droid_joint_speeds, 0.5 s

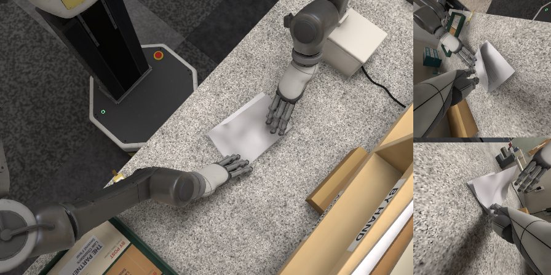R joints 71 53 -116 105 19 -18 28, 588 -168 8, 33 -19 -93, 11 98 -16, 41, tips 30 105 101, 30 158 99, 5 166 110, -19 156 105. L joints 104 44 -146 106 -15 -9 75, 605 158 111, 43 30 -85, 1 94 33, 39, tips 30 -105 101, 29 -155 105, 4 -166 110, -19 -156 105. Torso joints 850. Camera 623 -233 953, -15 17 -97, 75 66 -1

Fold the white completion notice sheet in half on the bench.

[0.00, 0.00, 0.00, 0.00, 0.00, 0.00, 0.00, 0.62, 0.000, 0.000, 0.000, -0.003, -0.010, 0.017, 0.000, 0.000, 0.000, 0.000, 0.000, 0.000, 0.00, 0.00, 0.00, 0.00, 0.00, 0.00, 0.00, 0.62, 0.000, 0.000, 0.000, 0.000, 0.000, 0.000, 0.000, 0.000, 0.000, 0.000, 0.000, 0.000, 0.000]
